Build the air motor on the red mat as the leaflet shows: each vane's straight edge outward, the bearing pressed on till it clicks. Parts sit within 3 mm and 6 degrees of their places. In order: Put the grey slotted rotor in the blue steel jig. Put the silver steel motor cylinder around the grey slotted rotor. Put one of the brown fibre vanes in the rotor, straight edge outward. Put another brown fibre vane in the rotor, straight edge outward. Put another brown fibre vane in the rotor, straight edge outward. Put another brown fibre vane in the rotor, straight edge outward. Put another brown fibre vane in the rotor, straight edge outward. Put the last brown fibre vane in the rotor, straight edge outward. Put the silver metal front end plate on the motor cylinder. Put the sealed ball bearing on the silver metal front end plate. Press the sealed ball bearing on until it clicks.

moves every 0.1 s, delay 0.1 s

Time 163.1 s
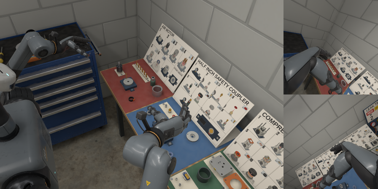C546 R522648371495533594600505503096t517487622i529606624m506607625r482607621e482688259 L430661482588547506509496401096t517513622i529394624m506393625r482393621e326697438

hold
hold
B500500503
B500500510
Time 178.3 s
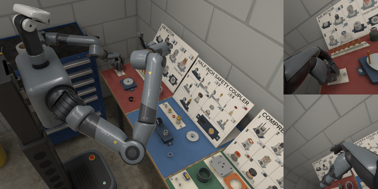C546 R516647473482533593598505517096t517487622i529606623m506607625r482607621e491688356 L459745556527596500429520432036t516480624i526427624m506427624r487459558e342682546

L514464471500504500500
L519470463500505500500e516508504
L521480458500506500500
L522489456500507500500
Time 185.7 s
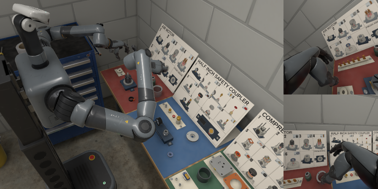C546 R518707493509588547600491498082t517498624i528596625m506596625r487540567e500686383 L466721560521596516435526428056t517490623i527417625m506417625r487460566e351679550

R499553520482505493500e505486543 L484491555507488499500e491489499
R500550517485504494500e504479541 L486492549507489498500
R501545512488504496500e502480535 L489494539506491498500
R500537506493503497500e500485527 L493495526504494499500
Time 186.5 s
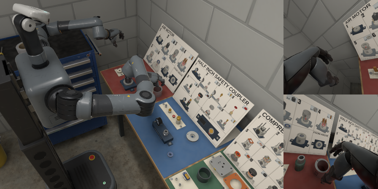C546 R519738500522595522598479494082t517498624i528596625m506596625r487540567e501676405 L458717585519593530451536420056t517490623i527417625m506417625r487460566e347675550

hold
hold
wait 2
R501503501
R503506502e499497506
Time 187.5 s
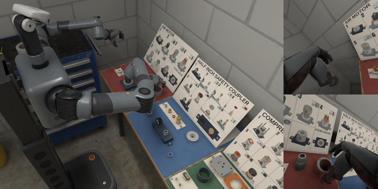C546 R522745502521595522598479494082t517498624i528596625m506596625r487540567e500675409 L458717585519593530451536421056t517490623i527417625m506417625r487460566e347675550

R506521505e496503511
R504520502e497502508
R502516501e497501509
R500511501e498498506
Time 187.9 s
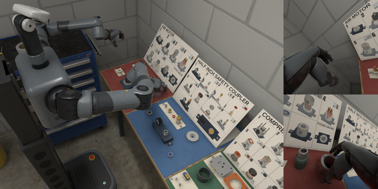C546 R524754504522595522598479494082t517498624i528596625m506596625r487540567e498676414 L458717585519593530451536421056t517490623i527417625m506417625r487460566e347675550

R500506500
R500503499
hold
hold
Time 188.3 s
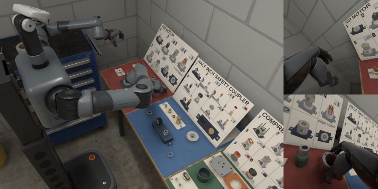C546 R524756504522595522598479494082t517498624i528596625m506596625r487540567e498676415 L458717585519593530451536421056t517490623i527417625m506417625r487460566e347675550

hold
Rt500503500i500496500m500495500
hold
Ri500496500m500495500
Rt500503500i500496500m500495500
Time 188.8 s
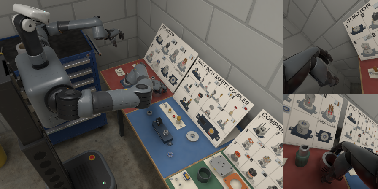C546 R524756504522595522598479494075t517501624i528592625m506591625r487540567e498676415 L458717585519593530451536421056t517490623i527417625m506417625r487460566e347675550

Ri500496500m500495500
Rt500503500i500496500m500495500
Ri500496500m500495500
Rt500502500i500501500m500495500
Rt500502500i500501500m500501500
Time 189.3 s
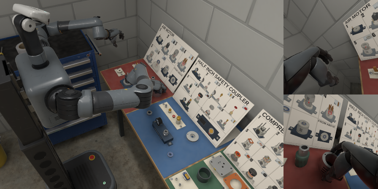C546 R524756504522595522598479494066t517505624i527588625m506585625r487540567e498676415 L458717585519593530451536421056t517490623i527417625m506417625r487460566e347675550

Rt500502500m500501500
Rt500502500
R500500500t500503500
hold
Rt500499500
Rt500511500i500494500m500493499r500500499
Rt501526497i499487499m500487497r500500497
Rt502536494i499483499m500482496
Ri499484499r500500497
Rt503536493i499481499m500481496r500500497
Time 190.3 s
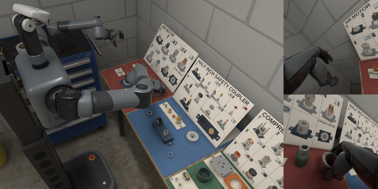C546 R524756504521595522598480494060t517509624i527586625m506584624r487540564e498676415 L458717585519593530451536421056t517490623i527417625m506417625r487460566e347675550

Rr500500497
R500498500r500500497
R500496500
R499489500r500501497
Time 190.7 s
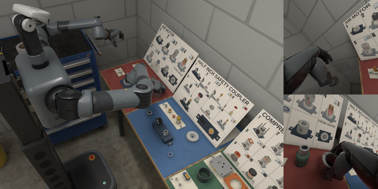C546 R524755504521595522598480494060t516509624i527585625m506584624r487540560e498676415 L458717585519593530451536421056t517490623i527417625m506417625r487460566e347675550

R498479501500499500500
R495468502500498500500
R492458502500497500500t504537492i499483498r500501499
R485454505499494500500
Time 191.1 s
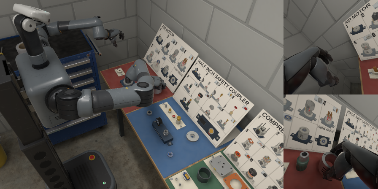C546 R522743504520595523598480497060t516509624i527585625m506584624r487541558e500669412 L459717585519593530451536421056t517490623i527417625m506417625r487460566e347675550

R478455509499490500500
R469462514499486500500
R461471517499482501500
R454481519500479501500
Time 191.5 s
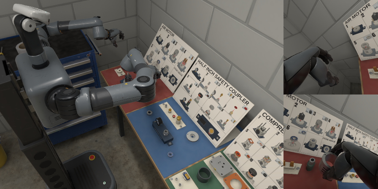C546 R510728510515596525597480517059t516509624i527585625m506584624r487542557e501660412 L459717585519593530451536421056t517490623i527417625m506417625r487460566e347675550

R452490519500479500500
R452496520501479500500
R452500520501478500500
R456503518501480500500
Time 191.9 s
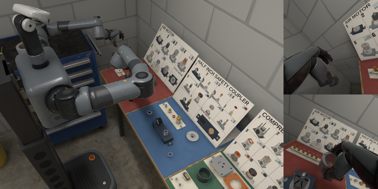C546 R488726519506596528586480547059t516509624i527585625m506584624r487542557e499659416 L458717585519593530451536421056t517490623i527417625m506417625r487460566e347675550

R464506514502484500500
R475510510502489500500
R486513505501493500500e499511503
R494513502
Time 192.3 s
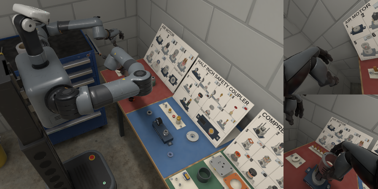C546 R477730524502595530576479561059t516509624i527585625m506584624r487542557e498662419 L458717585519593530451536420056t517490623i527417625m506417625r487460566e347676550

R498509500
R499504499
hold
hold
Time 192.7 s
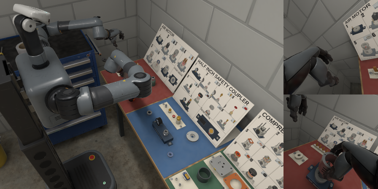C546 R476734524501595531576479562059t516509624i527585625m506584624r487542557e498664420 L458717585519593530451536421056t517490623i527417625m506417625r487460566e347676550

Rt505536492r500501499
hold
hold
R502499500501499502500
R504499501501499503500
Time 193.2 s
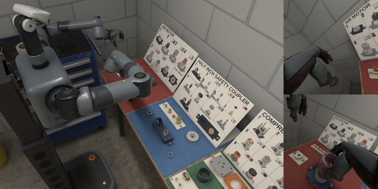C546 R476734524501595531576479562060t517508624i527585625m506583624r486543556e498664419 L458717585519593530451536421056t517490623i527417625m506417625r487460566e347676550

R505501501501499503500
R504503500502499503500
R502504500
R501505500500500501500
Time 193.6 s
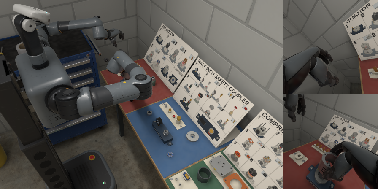C546 R478735525496594533576482562060t517508624i527585625m506583624r486543556e499666418 L459717585519593530451536421056t517490623i527417625m506417625r487460566e347676550

R500504499
R499504499
R500502500
hold
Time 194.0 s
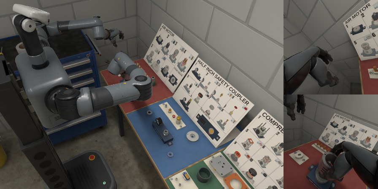C546 R478737525495595532576482563060t518508624i527585625m506583624r486543556e498667418 L458717585519593530451536420056t517490623i527417625m506417625r487460566e347676550

hold
hold
hold
R500503499
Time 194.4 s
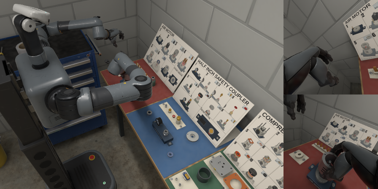C546 R478738525495595532576482563060t518508624i527585625m506583624r486543556e498667418 L458717585519593530451536420056t517490623i527417625m506417625r487460566e347676550

R500508499
R500514499
R500518499
R500518499
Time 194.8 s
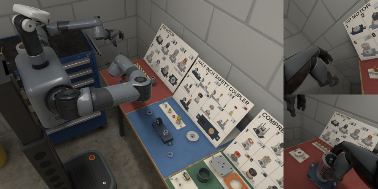C546 R478743525496594532576482563059t518508624i527585625m506583624r486543556e498670419 L458717585519593530451536421056t517490623i527417625m506417625r487460566e347676550

R501514500
R501508500
R501504499
hold
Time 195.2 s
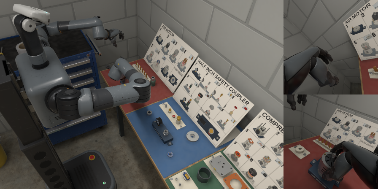C546 R478748525496595532576482563060t518508624i527585625m506583624r486543556e497673419 L458717585519593530451536420056t517490623i527417625m506417625r487460566e347676550

hold
R501499499
hold
Rt502537493m500483497
Lt499502501i500497501m500505499
Lt499509501i501489501m500518490
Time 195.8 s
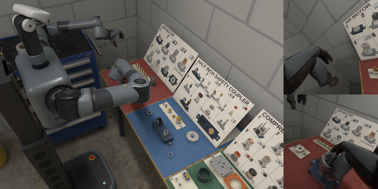C546 R478748525496595532576482563060t517508624i527585625m506583624r486543556e497673419 L458717585519593530451536420057t517490624i527416625m506418624r487460566e347676550

Lt500517500i502485500m500531473
Lt500519498i501485499m500532461
Lt500514498i501488498m500519464
hold
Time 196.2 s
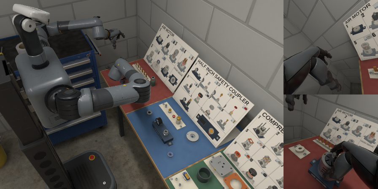C546 R478748525496595532576482563060t517508624i527585625m506583624r486543556e497673419 L458717585519593530451536420068t516510623i529397625m506455585r487460566e347676550

hold
Lm500500497
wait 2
R501500499t502521498i500491500m500490499 Lt501488502i500505501
Rt500502500i500499500m500499500 Lt501483502i499510501
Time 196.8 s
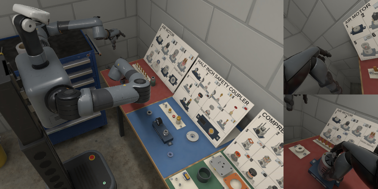C546 R478748525496595532576482563060t517508624i527585625m506583624r486543556e497673419 L458717585519593530451536421067t517510622i529396624m506456575r487460566e347676550

Rt500499500i500501500m500501500 Lt500484501i499511501
Rt500499500i500502500m500502500 Lt500487500i499512500
Rt500499500i500502500m500502500 Lt500487500i499512500
Rt500499500i500503500m500503500 Lt500485500i499511500
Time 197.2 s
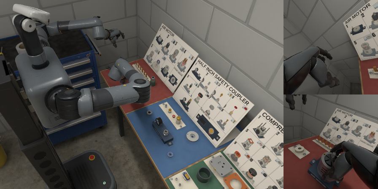C546 R478748525496595532576482562065t517505624i527587625m506585625r486543556e497673419 L458717585519593530451536421040t517490624i527412625m506456575r487460566e347676550

Rt500493499i501507500m500507500r500499503 Lt500485500i499511500
Rt500493500i501508500m500508500r500499505 Li499511500
Rt500496500i500504500r500499505 Lt500493500i499512500
Ri500499500r500499505 Lt500494500i499512500
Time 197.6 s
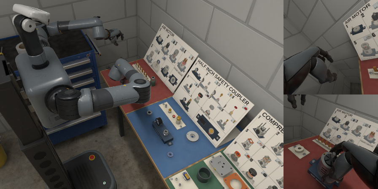C546 R478748525496595532576482562079t517498623i528595625m506593625r487542561e497673419 L458717585519593530451536421018t517476624i526427625m506456575r487460566e347676550

Rt500501500i500499500r500499505 Lt500500499i500504499m500500499
Rt500501500r500499504 Lt500501500i500502500
Rr500499503 Li500501500
Lt500496499i499506499
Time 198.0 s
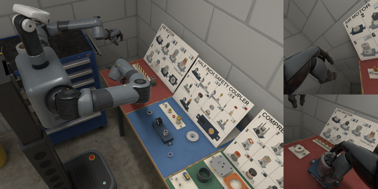C546 R478748525496595532576482563078t517499623i528594625m506594625r487540566e497673419 L458717585519593530451536421014t517475623i525432625m506456575r487460566e347676550

Lt500499500i500502500
Lt500499500i500501500
R500500500 Lt500496499i500504499m500500499r500500499
Lt500498500i500501500m500500501r500500501
Lt500498500i500503500m500501500r500499500
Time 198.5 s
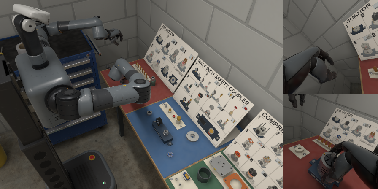C546 R478748525496595532576482563078t517499623i528594625m506594625r487540567e497673419 L458717585519593530451536421008t517471623i525437624m506456574r487460566e347676550

Lt500502501i500498501m500500501r500500501
Lt500499500i500501500
Lt500500501i500498500
R500498500
R500494500
R500487500
